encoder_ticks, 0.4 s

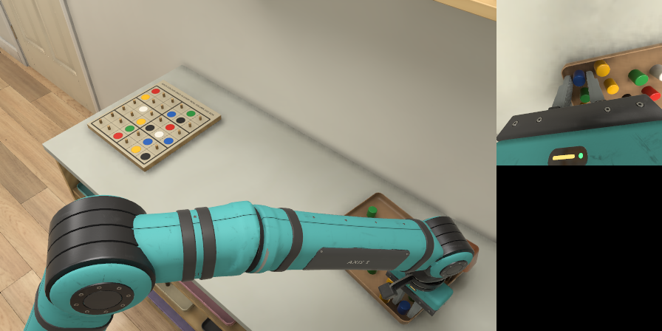R joints 13 23 91 0 66 -25, 839 -175 26, 0 1 -100, -20 98 1, 27. Camera 364 -394 886, 31 61 -73, 89 -45 0
2193,2308,3078,2053,2802,1767,27

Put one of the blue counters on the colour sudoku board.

2194,2310,3080,2053,2799,1766,12
